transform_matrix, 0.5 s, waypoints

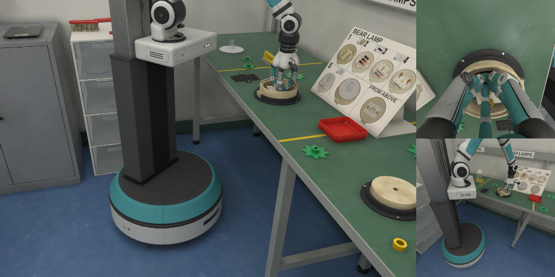R 541 120 850, 1 0 -100, -97 24 0, 8, tips 0 -12 147, 11 -4 146, 6 9 146, -7 9 147, -12 -4 148. Base. Camera 1034 -1137 1387, -48 71 -51, 82 57 2
matrix: -0.240 -0.971 0.005 0.541 -0.971 0.240 0.001 0.120 -0.002 -0.005 -1.000 0.850; gripper: 0.008; thumb: 0.000 -0.012 0.147; index: 0.011 -0.004 0.146; middle: 0.006 0.009 0.146; ring: -0.007 0.009 0.147; little: -0.012 -0.004 0.148
base: 0.000 0.000 0.000

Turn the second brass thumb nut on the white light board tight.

matrix: -0.437 -0.900 -0.003 0.540 -0.900 0.437 0.000 0.120 0.002 0.002 -1.000 0.838; gripper: 0.005; thumb: 0.000 -0.011 0.147; index: 0.009 -0.003 0.147; middle: 0.006 0.008 0.148; ring: -0.005 0.008 0.146; little: -0.010 -0.003 0.146
